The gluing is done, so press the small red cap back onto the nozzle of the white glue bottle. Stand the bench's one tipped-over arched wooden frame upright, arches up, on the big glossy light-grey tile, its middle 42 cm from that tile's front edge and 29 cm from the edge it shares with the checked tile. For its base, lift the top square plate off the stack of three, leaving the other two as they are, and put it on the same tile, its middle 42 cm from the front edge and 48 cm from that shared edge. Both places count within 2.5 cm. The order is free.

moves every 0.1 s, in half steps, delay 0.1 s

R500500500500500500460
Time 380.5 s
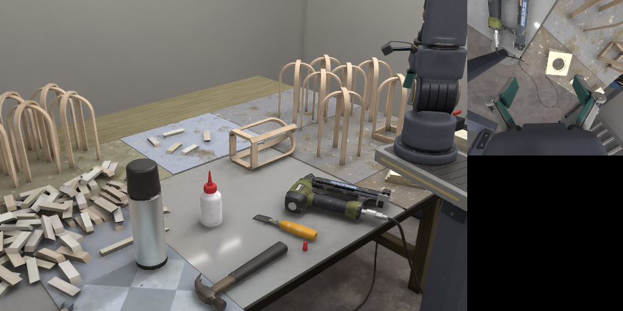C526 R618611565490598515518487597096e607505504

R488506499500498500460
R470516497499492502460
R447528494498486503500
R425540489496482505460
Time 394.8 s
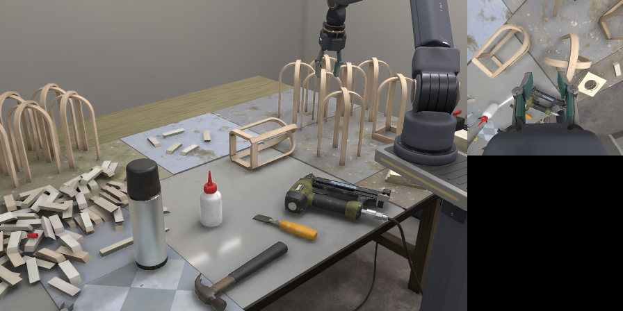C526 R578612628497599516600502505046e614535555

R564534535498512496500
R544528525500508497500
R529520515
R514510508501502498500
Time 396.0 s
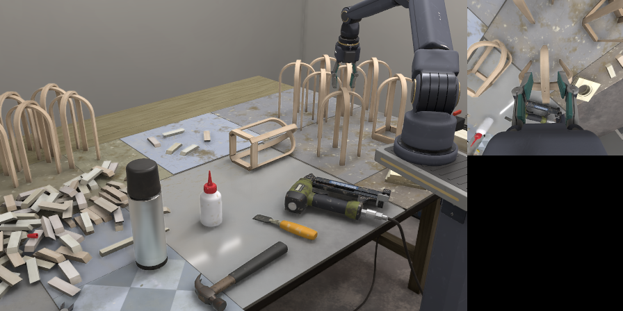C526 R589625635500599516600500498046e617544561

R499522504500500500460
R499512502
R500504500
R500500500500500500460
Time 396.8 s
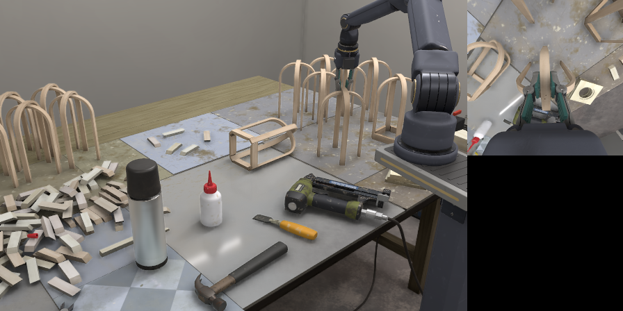C526 R589628635500599516600500498017e617546562

hold
R500498500
R500494500
R500490500
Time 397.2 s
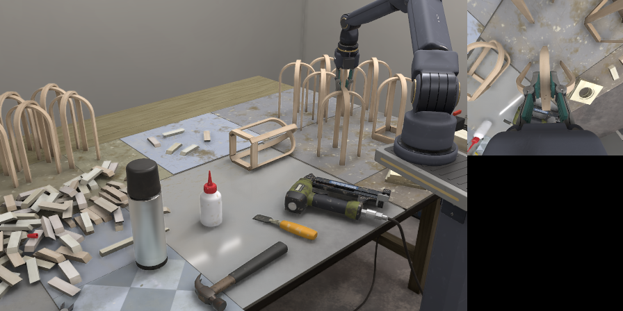C526 R589628635500599516600500498016e617546562

R500490500
R500492500
hold
R500498500
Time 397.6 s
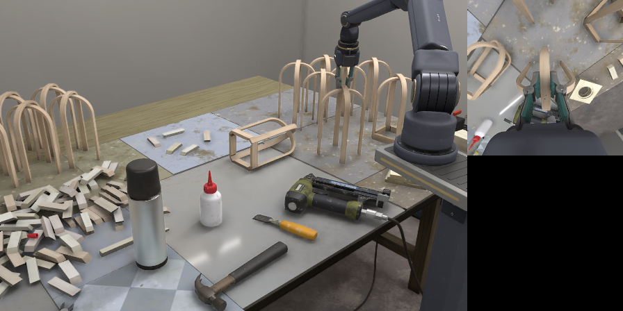C526 R589626635500599516600500498016e617545561

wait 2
R498478496500500503500
R496452489499500504500
R495424483498498509500
R490406480499498512500
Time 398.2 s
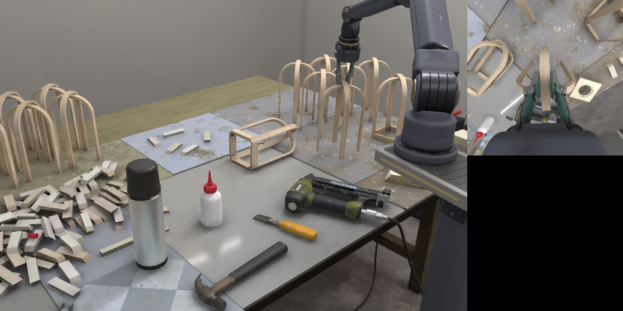C526 R588619633498599515600503498016e619540558

R479402471499498514500
R466408463498496516500e523468467
R446430452498496519500e528476471
R428454443498496522500
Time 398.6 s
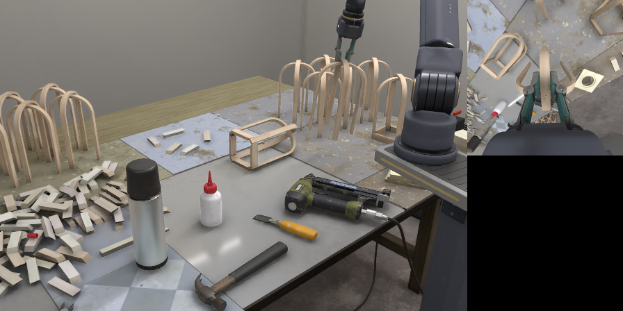C526 R582598626486598514599514501016e623532550

R413476439497494523500
R408494438497494523500
R408502438497496523500
R408502438497496523500
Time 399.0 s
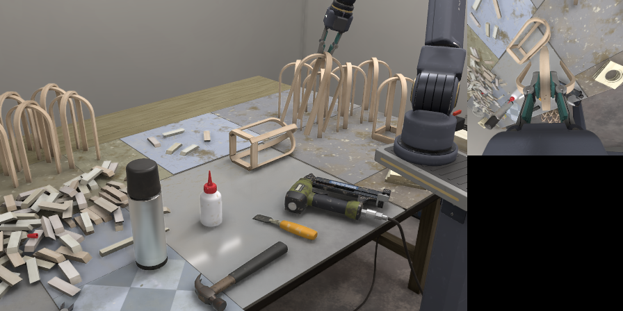C526 R563594613469594513595531504016e624527546

R408502438497494523500
R408502438497494523500e508510506
R408502438497496523500e512522520
R407504440497496520500e506528525
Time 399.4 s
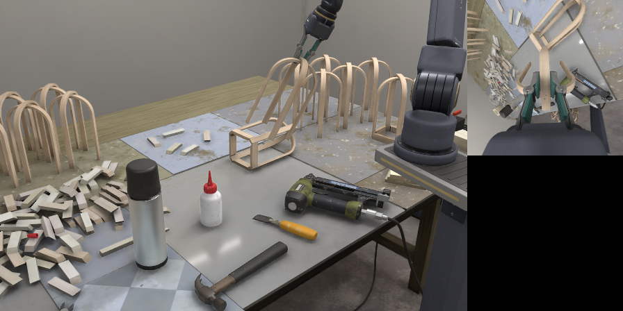C526 R546594601455589510589544506016e624527545

R407504440497494520500e495526526
R406506442498496522500e486526527
R406508442500496520500e473518525
R406508442498496519500
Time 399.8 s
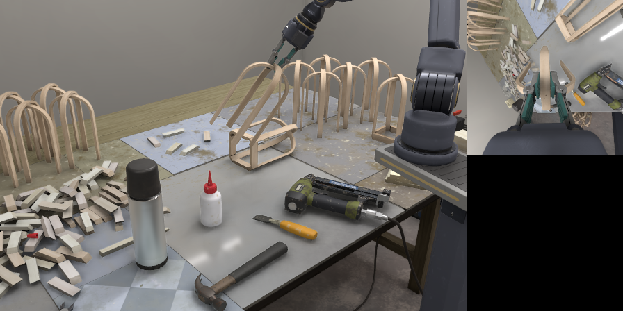C526 R522596586440580507580559508016e621533552

R406510444496496518500
R406512444498496516500
R406514444499496514500
R407516447499498514500
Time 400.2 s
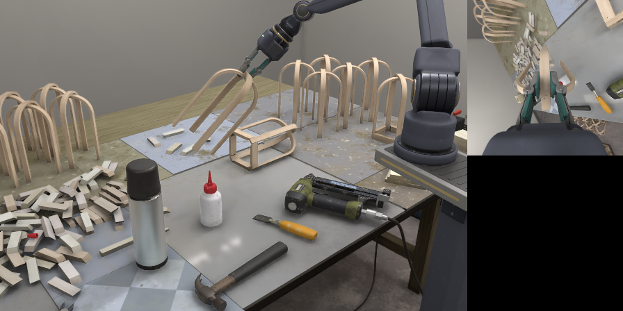C526 R504598574432573504573568509016e612533554

R405518449500498513500
R405518449500498513500
R406518452499498512500
R406520452500498510500
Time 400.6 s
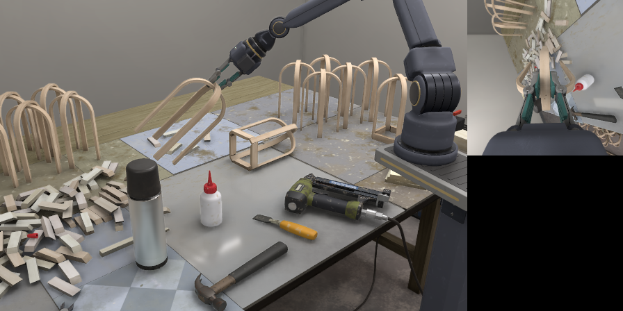C526 R481602561424565502565576510016e588532552

R406522452500498510500
R405522453500498510500
R405524453501498508500
R405524453501498508500
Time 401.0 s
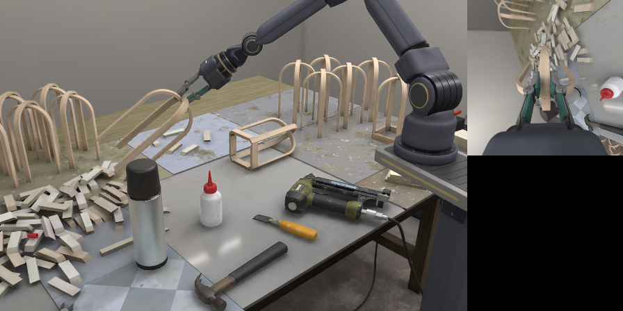C526 R460607550420559499559580510016e567536545

R406522454500500510500
R409524454500500510500
R414526451501500508500
R420526450501500506500
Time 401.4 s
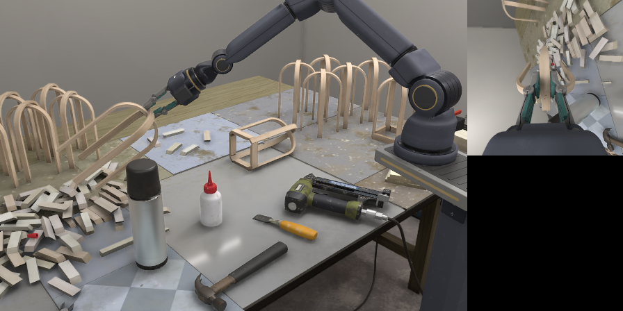C526 R440613539416554498554584511016e549544535

R424526451502498504500
R430530450502500504500
R435532449500500503500
R441530449500500503500
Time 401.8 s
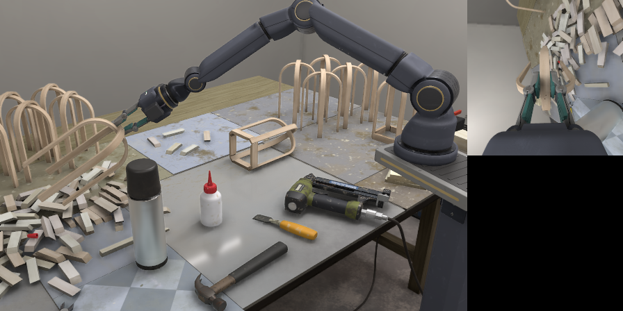C526 R424619527415552498551585511016e536555525

R449530452
R452526455
R463520466
R474514477
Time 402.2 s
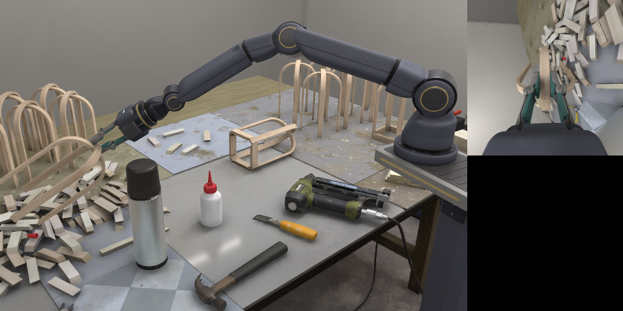C526 R414625517414551498551585511016e530564517

R487508490
R495502496
hold
hold
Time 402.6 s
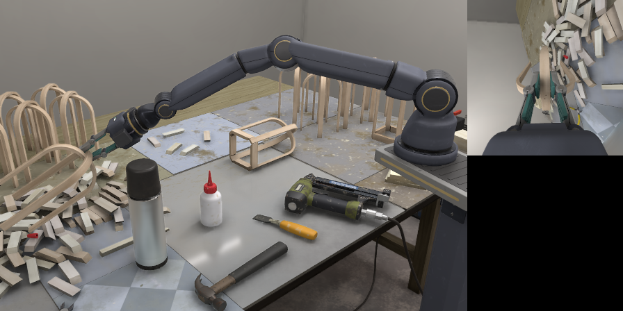C526 R410627514414551498551585511016e528568514

hold
hold
R497510498500502500500
R492518494500504500500
R489524491500504500500
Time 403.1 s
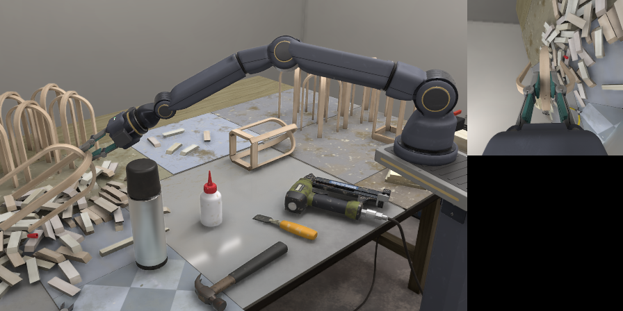C526 R410628514414551499551585511016e527570512

R489522491499504502500
R492518497
R496516499
R498514503
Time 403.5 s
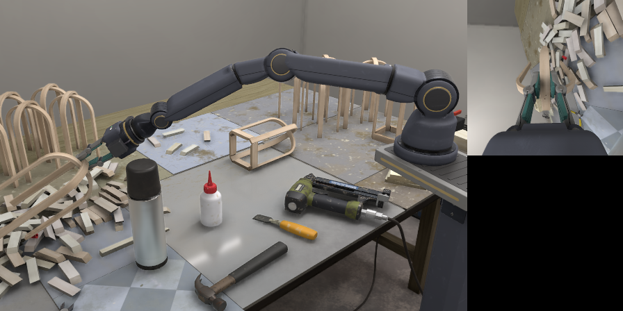C526 R408633512414551501551586509016e526575510

R497512500
R497506500
hold
hold
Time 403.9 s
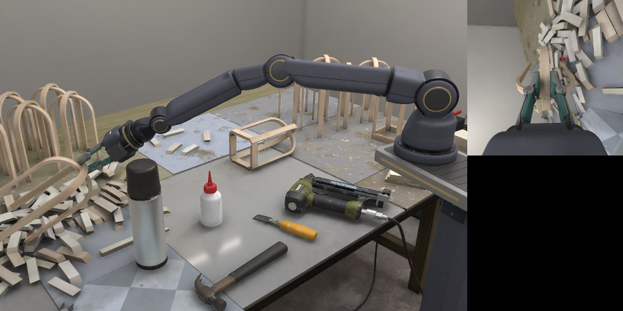C526 R407635512414551501551586509016e525578510

hold
R500498503
R501498506
R501500506
R502500504
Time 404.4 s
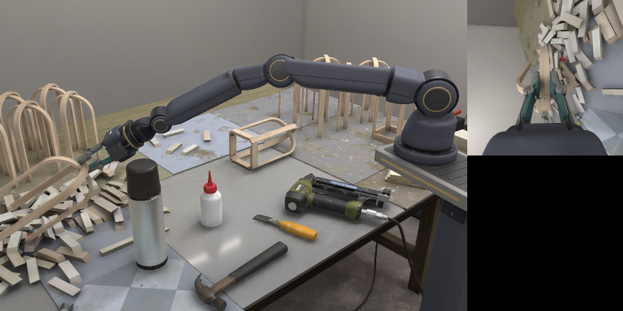C526 R407635513414551501551586509016e526578510

R501500506
R501498506
R502500504
R501498506
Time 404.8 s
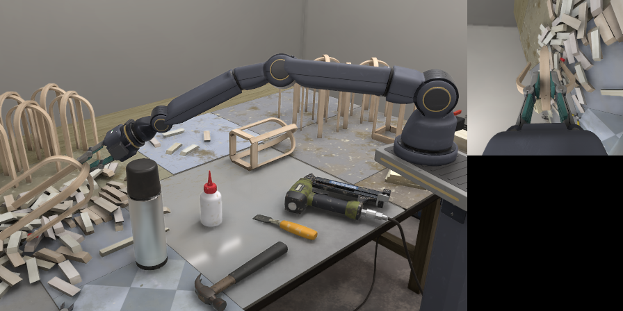C526 R408635514414551501551586509016e526577512

R502500507
R502500507
R501500506
R501500506
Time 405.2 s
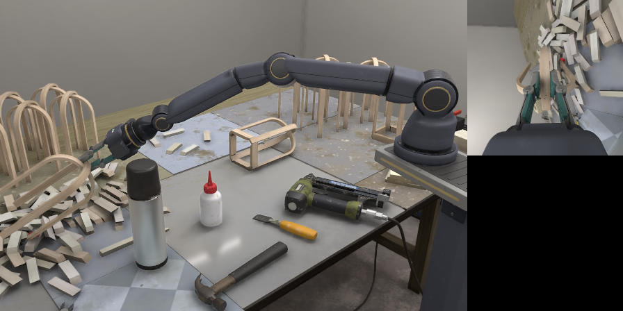C526 R408635516414551501551586509016e526577513

R501500506
R501498506
hold
hold
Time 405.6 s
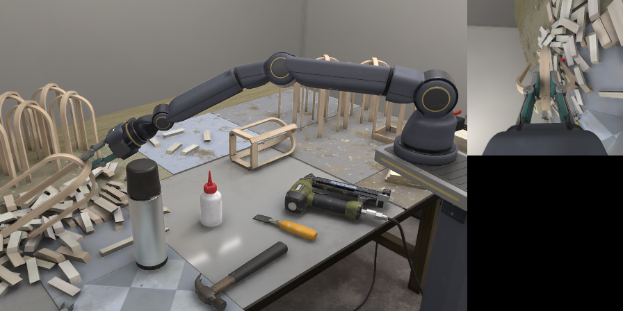C526 R408635517414551501551586509016e526577514

R500500500
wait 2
R497498498501502498500
R492496497
R489496494500502500500
R488496496500504500500
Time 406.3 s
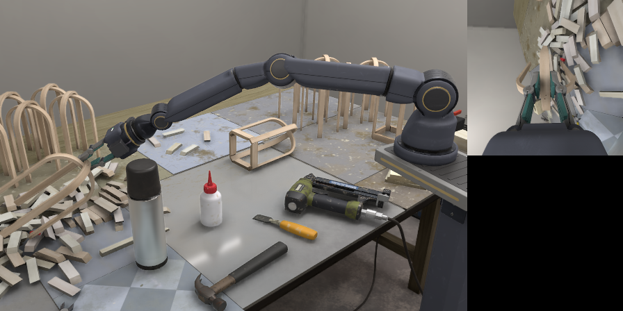C526 R407634517415552502552585509016e526579512

R491498498
R492498501
R495498503500500500500
R498500506
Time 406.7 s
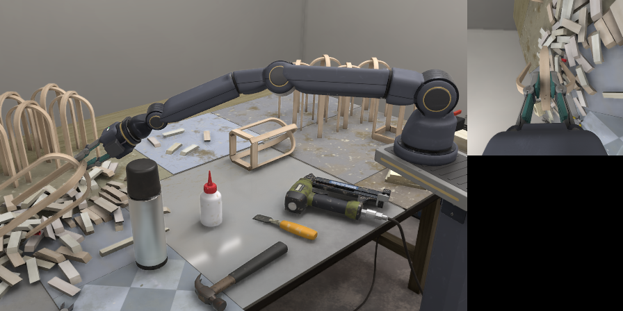C526 R405634516415552503552585508016e525583510

R498500506
hold
R499500504
R499500504
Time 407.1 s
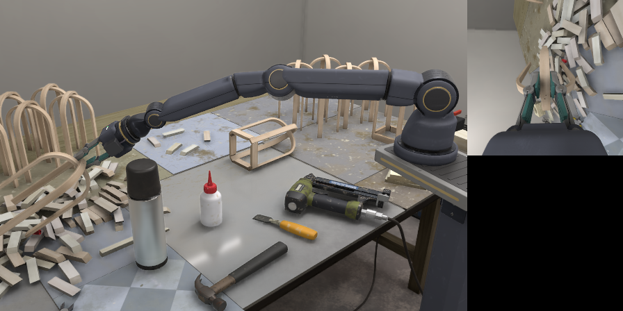C526 R405634517415552503553585509016e525584510

R499500504
R499500504
R499500504
R499500504
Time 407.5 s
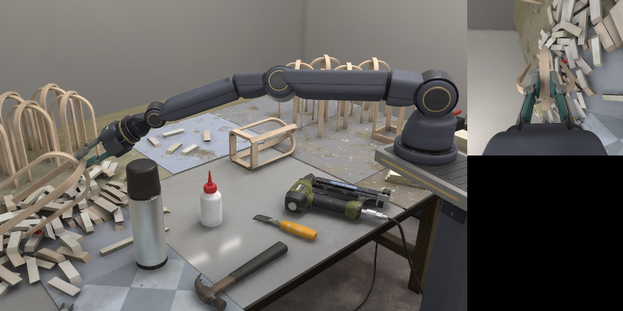C526 R405634518415553503553585509016e525585511

hold
hold
hold
R500492497504498501500
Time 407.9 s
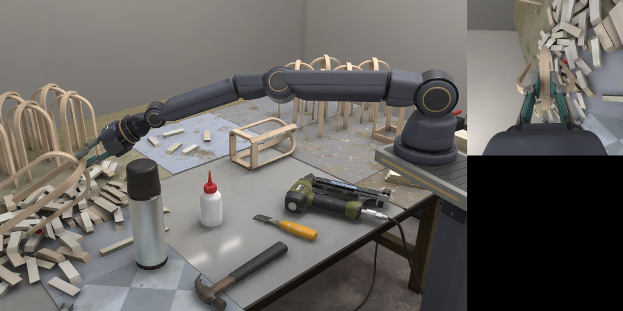C526 R405634519415553503553585508016e525585511

R501488493509496502500
R499488492512494501500
R498490493512492501500
R497492495513490503500
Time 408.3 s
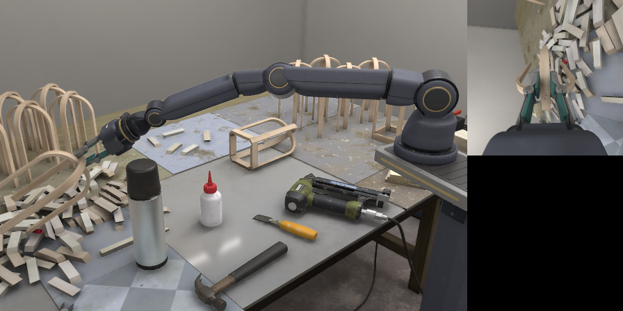C526 R405632517414552504552584516016e525582510

R497496498516490502500
R498502499513494503500
R498504499506496502500
R500508500
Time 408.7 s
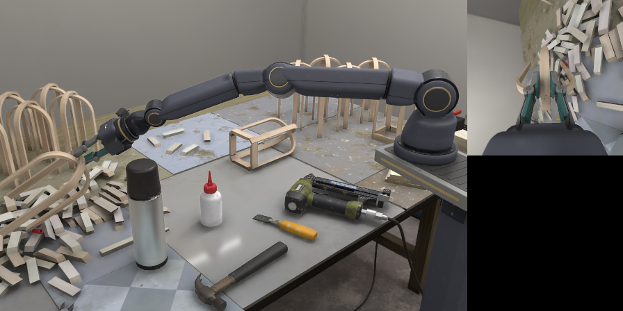C526 R404631517413550504549583528016e525583510

R502508504
R503506502
R503502502
R503498502
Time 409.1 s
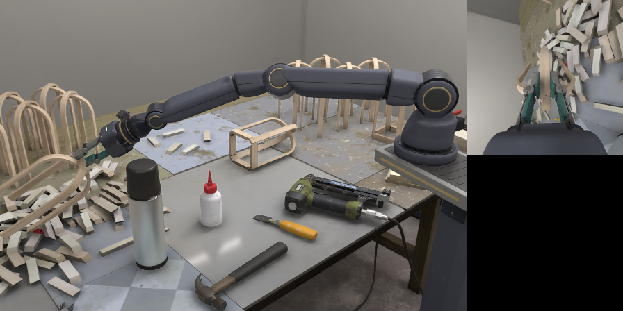C526 R405633517413550503549583528016e525583511

R506500502
R506500502
R505500504
R505498504
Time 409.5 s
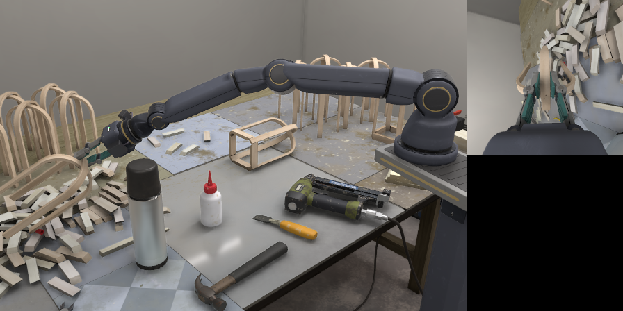C526 R406633517413550503549583528016e526581511

R506500502
R506500502
hold
R502498501
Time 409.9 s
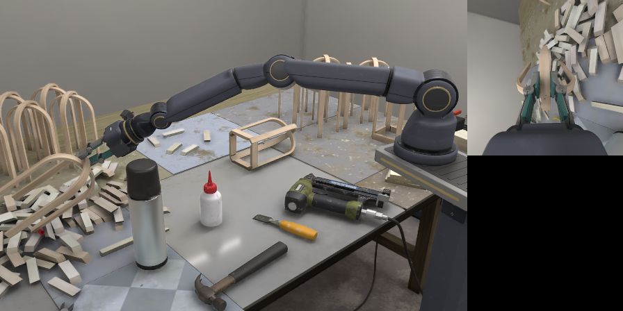C526 R407633518413550503549583528016e526578512

hold
hold
hold
hold
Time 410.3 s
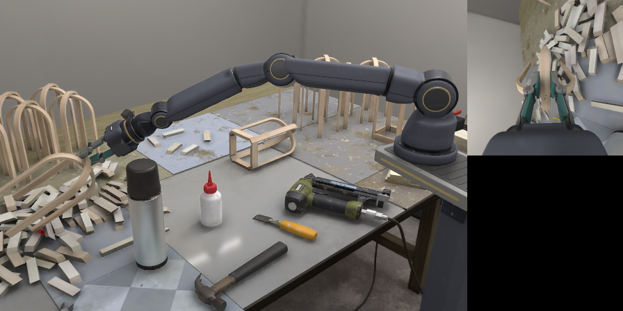C526 R407633518413550503549583528016e526577512

R497500500503498500500
R497500500503494500500
R498500503503492500500
R498498503503492500500
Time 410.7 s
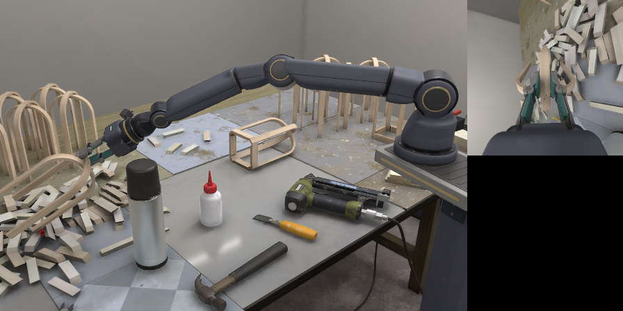C526 R407633518414550502549582530016e526579513

R498498503503494500500
R498498503
R502500504500498500500
R505498504
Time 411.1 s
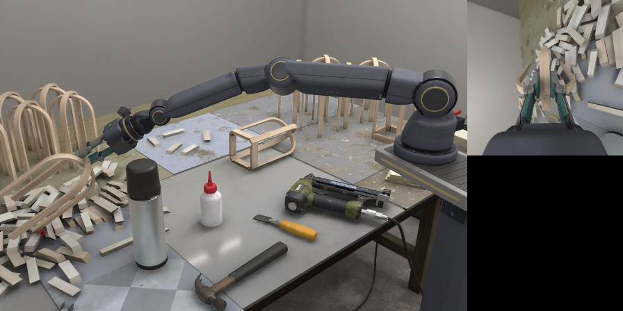C526 R406632519414551500548581534016e527582516

R505496504
R503496502
R505496504
R505496504
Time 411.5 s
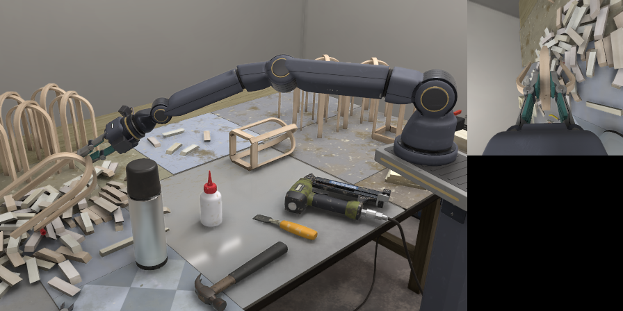C526 R407632520414551499548581534016e527580518

R505496504
R506496502
R505496504
R505494504
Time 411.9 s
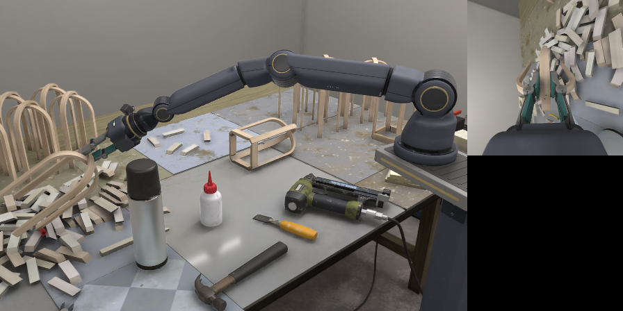C526 R408631520414551499548581534016e528578519

R506494502
R505494504
hold
hold
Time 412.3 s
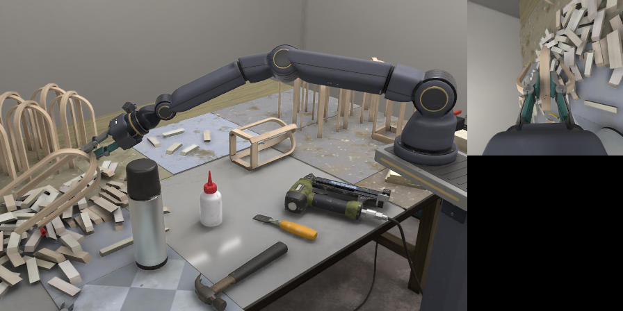C526 R409630521414551499548581534016e529575520

hold
R502498501
R505496504
R506496505
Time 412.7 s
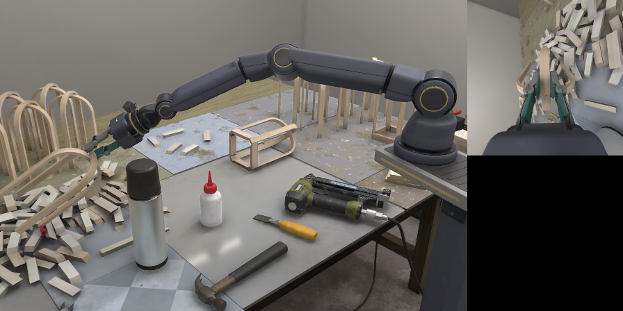C526 R410629522414551499548581534016e529574520

R506496502
R505496504
R506496505
R506496505
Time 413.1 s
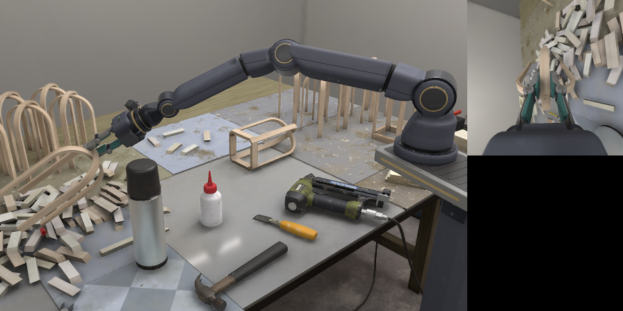C526 R411629523414551499548581534016e529572521

R506494505
R505496504
R505496504
R506498502
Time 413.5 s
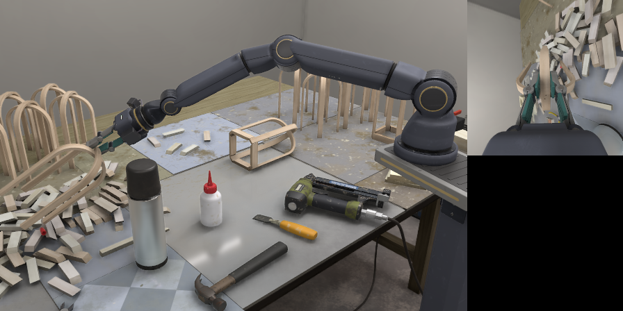C526 R412628523414551499548581534016e530570522

R508498503
hold
hold
hold
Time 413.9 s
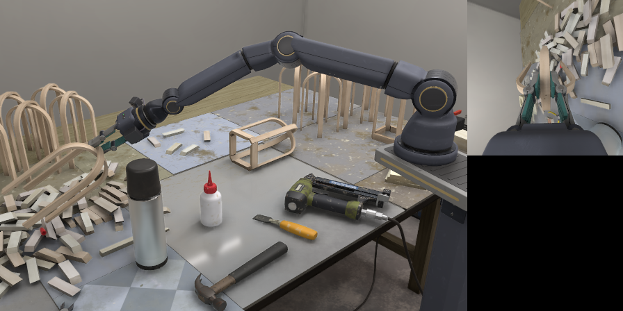C526 R413628524414551499548581534016e531568522

R511486511
R524468524
R538448540501498498500
R552442551502498497500
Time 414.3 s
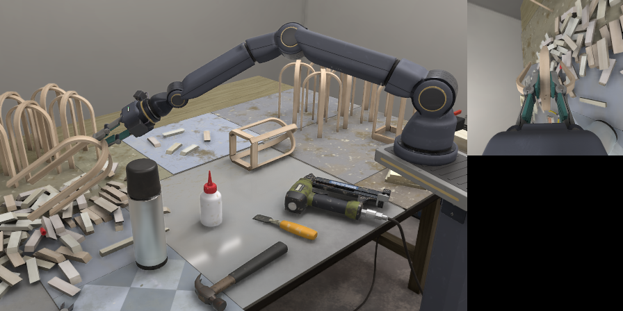C526 R418621529414551499548581534016e535561527

R563446559506494489500
R570458563509490482500
R572470564511486476500
R571484558512484471500
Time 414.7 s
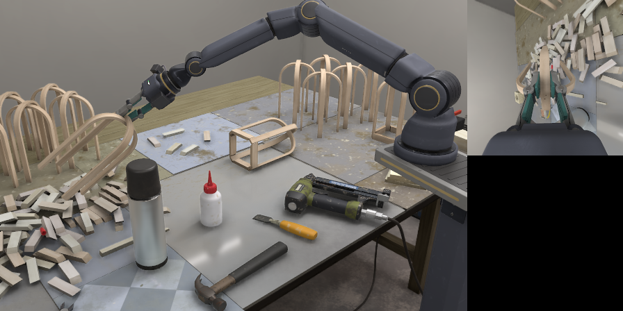C526 R433612542422562497555571543016e549553542

R568492556512484471500
R568494556515484471500
R568496553515482471500
R566500552513482470500
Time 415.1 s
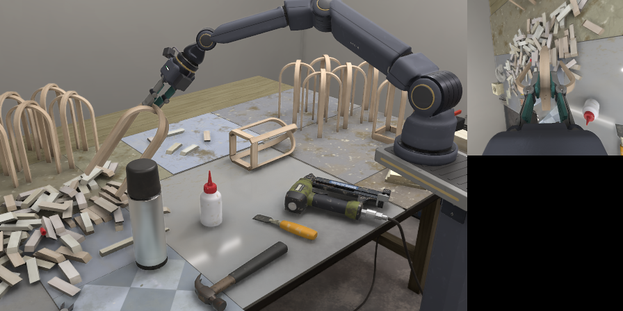C526 R446610553435576496562555556016e555553548

R565504551513484470500
R564508548513484470500
R561512545515484468500
R558516546516484470500
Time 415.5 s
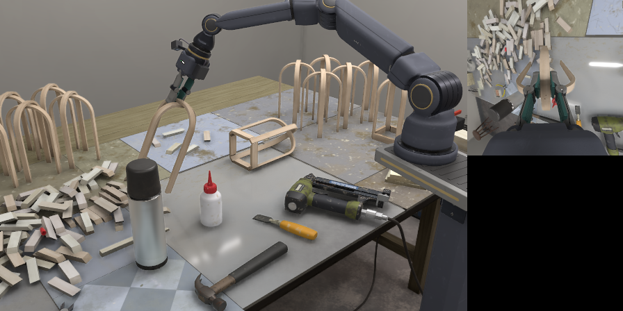C526 R462611565457590499564531570016e559552551

R556520542515484471500
R554524538513484470500
R553528536513484470500
R548534533514486473500
